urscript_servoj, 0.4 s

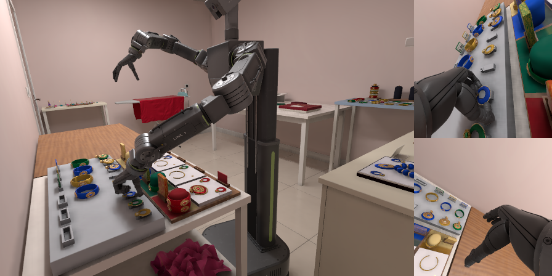R joints 127 47 -113 112 81 -69 67, 531 -165 375, 0 0 -100, 100 0 0, 81, tips 13 -10 103, 18 89 104, 3 90 105, -11 90 102, -24 88 86. L joints 60 51 -89 66 108 -30 -43, 578 306 4, 0 0 -100, -76 65 0, 22, tips 13 -14 90, 14 -61 92, 5 -37 62, -8 -34 55, -18 -33 50. Torso joints 812. Base. Camera 554 1036 378, -31 -91 -27, -94 34 -5
servoj([2.2196, 0.8168, -1.9755, 1.9618, 1.4109, -1.2000, 1.1758]) # right
rq_move(0) # right
set_thumb([0.013, -0.010, 0.103]) # right
set_index([0.018, 0.089, 0.104]) # right
set_middle([0.003, 0.090, 0.105]) # right
set_ring([-0.011, 0.090, 0.102]) # right
set_little([-0.024, 0.088, 0.086]) # right
servoj([1.0444, 0.8822, -1.5535, 1.1561, 1.8874, -0.5231, -0.7462]) # left
rq_move(184) # left
set_thumb([0.013, -0.014, 0.090]) # left
set_index([0.014, -0.061, 0.092]) # left
set_middle([0.005, -0.037, 0.062]) # left
set_ring([-0.008, -0.034, 0.055]) # left
set_little([-0.018, -0.033, 0.050]) # left
set_torso([0.812])
set_base([0.000, 0.000, 0.0000])

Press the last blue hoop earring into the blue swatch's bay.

servoj([1.0438, 0.8810, -1.5524, 1.1538, 1.8888, -0.5253, -0.7482]) # left
rq_move(197) # left
set_thumb([0.013, -0.017, 0.090]) # left
set_index([0.014, -0.058, 0.091]) # left
set_middle([0.006, -0.037, 0.058]) # left
set_ring([-0.008, -0.034, 0.052]) # left
set_little([-0.018, -0.034, 0.047]) # left
set_base([0.000, 0.000, 0.0001])
